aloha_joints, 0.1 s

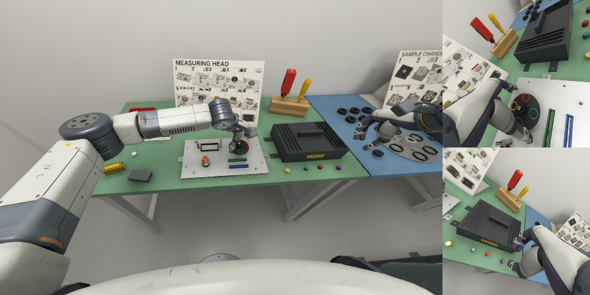R joints 95 105 -77 128 78 -74 37, 395 -455 190, 0 0 -100, 98 -21 0, 26, tips 15 26 124, 23 67 125, 6 67 125, -10 40 66, -21 39 60. L joints 82 12 -90 92 58 -59 42, 546 -118 54, 0 0 -100, -71 70 0, 96, tips 15 12 123, 23 -104 125, 6 -106 125, -10 -41 66, -21 -39 59. Torso joints 622. Base. Head -5 49. Camera 128 -6 511, 65 -5 -76, -8 -100 0
[1.434, 0.212, -1.563, 1.599, 1.020, -1.037, 0.730, 1.00, 0.015, 0.012, 0.123, 0.023, -0.104, 0.125, 0.006, -0.106, 0.125, -0.010, -0.041, 0.066, -0.021, -0.039, 0.059, 1.650, 1.834, -1.339, 2.243, 1.366, -1.297, 0.641, 0.27, 0.015, 0.026, 0.124, 0.023, 0.067, 0.125, 0.006, 0.067, 0.125, -0.010, 0.040, 0.066, -0.021, 0.039, 0.060, 0.622, 0.000, 0.000, 0.000, -0.080, 0.856]

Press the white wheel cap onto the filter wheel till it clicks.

[1.452, 0.215, -1.548, 1.606, 1.041, -1.055, 0.725, 1.00, 0.015, 0.008, 0.124, 0.024, -0.103, 0.125, 0.006, -0.104, 0.125, -0.010, -0.041, 0.066, -0.021, -0.039, 0.059, 1.650, 1.835, -1.339, 2.243, 1.366, -1.297, 0.641, 0.27, 0.015, 0.026, 0.124, 0.024, 0.067, 0.125, 0.006, 0.067, 0.125, -0.010, 0.040, 0.066, -0.021, 0.039, 0.060, 0.623, 0.000, 0.000, 0.000, -0.080, 0.856]
